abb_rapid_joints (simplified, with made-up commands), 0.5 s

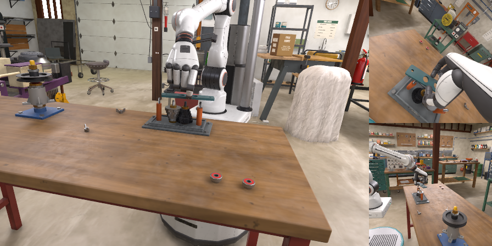R joints 1 -15 124 16 46 -57, 519 75 121, 1 1 -100, 89 45 1, 18, tips 24 39 155, 24 94 156, 9 64 89, -14 61 80, -31 60 72. Torso joints 357. Base. Camera 1264 430 334, -84 -41 -35, -46 89 5
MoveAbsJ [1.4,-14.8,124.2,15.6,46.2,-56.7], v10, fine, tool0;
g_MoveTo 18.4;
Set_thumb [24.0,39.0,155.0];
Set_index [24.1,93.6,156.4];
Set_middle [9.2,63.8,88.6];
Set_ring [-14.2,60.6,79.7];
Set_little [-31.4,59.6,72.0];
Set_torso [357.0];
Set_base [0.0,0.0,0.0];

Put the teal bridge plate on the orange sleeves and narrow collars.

MoveAbsJ [3.4,-18.6,127.8,8.2,42.6,-42.0], v100, fine, tool0;
g_MoveTo 3.5;
Set_thumb [26.0,60.7,145.8];
Set_index [27.4,73.6,147.4];
Set_ring [-14.3,60.9,79.5];
Set_little [-30.9,59.6,71.9];
Set_base [0.1,-0.1,0.0];
